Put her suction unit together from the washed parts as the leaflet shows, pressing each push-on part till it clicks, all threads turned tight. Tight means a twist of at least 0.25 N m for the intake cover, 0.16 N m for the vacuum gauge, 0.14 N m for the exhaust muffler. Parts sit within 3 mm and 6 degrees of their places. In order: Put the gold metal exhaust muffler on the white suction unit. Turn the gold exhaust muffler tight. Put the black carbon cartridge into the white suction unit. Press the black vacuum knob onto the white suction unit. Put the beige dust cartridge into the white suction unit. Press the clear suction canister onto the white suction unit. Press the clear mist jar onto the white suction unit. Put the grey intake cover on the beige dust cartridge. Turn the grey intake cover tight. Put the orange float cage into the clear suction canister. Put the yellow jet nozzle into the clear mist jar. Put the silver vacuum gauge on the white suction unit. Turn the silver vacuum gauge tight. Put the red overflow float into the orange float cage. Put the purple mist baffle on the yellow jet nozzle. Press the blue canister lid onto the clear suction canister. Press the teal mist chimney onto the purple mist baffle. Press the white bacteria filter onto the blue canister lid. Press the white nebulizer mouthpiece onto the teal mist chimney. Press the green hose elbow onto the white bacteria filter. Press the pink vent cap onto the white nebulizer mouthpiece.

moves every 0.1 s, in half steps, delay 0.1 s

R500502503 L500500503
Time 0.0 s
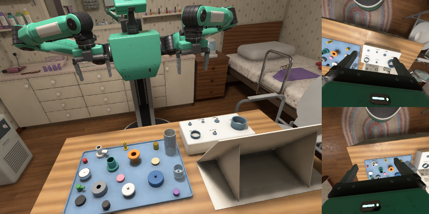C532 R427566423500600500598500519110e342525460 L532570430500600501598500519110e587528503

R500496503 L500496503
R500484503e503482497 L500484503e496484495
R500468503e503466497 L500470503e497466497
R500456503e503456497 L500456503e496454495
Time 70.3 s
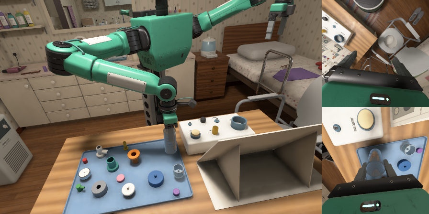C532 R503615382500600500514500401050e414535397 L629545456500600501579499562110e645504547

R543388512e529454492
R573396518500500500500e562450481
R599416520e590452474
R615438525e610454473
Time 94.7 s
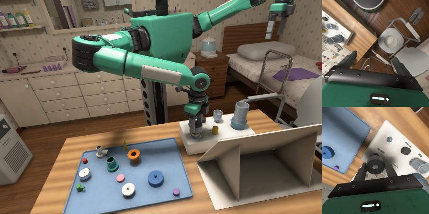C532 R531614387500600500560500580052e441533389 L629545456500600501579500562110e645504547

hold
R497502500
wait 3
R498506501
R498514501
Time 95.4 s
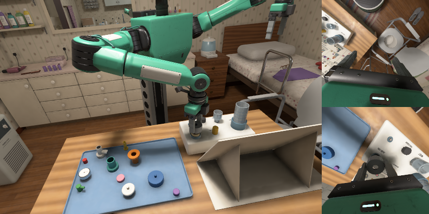C532 R530614387500600500560500580052e441533389 L629545456500600501579500562110e645504547

R498520501
R500524503
R500528503
R498528501
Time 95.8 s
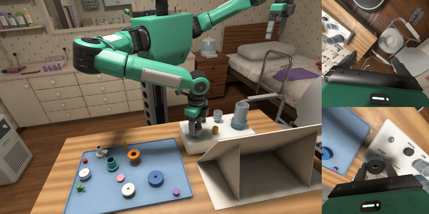C532 R530619387500600500560500580052e442535388 L629545456500600501579500562110e645504547

R498522501
R498516501499506498500
R498510501500546500500
R498510501500588500500e504500499
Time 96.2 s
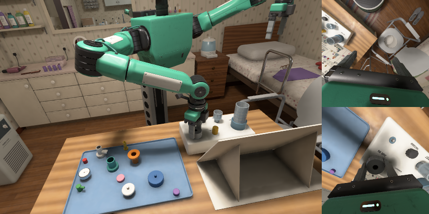C532 R530622387500600499564500577052e442537388 L629544456500600501579500562110e645504547

R498510501500608500500e507496499
R498510501500612500500e507498499
R498510501500612500500e504502499
R497508500500614500500e507502499
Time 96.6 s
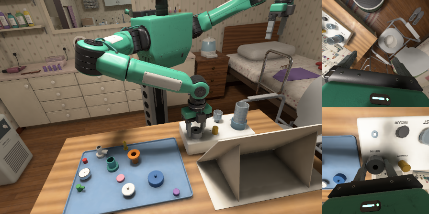C532 R531622387500600500600500509052e443536388 L629545456500600501579500562110e645504547

R497508500500614500500e507502499
R497508500500614500500e500502500
R497508500500612500500e507502499
R497508500500612500500e504502499
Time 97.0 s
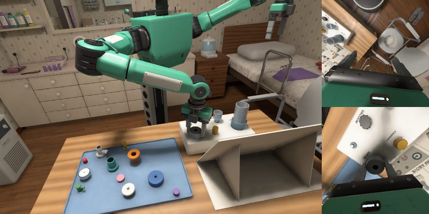C532 R531622387500600500574500433052e443536388 L629545456500600501579500562110e644504547

R497506500500612500500e504502499
R497506500500612500500
R497506500500614500500e500498500
R497506500500614500500
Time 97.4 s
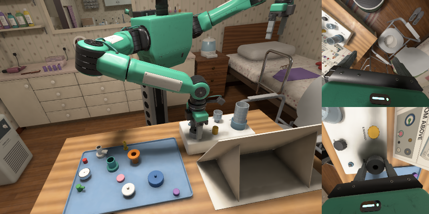C532 R531622386500600500501500400052e443536388 L629545456500600501579500562110e645504547

R497504500500614500500
R497504500500612500500e507498499
R497504500500612500500
R497504500500612500500
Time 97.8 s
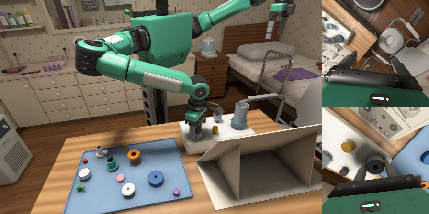C532 R531622386500600500427500432052e443536388 L629544456500600501579500562110e645503547

R497504500500612500500e503496500
R496502501500614500500
R496502501500614500500
R496502501500612500500e507498499
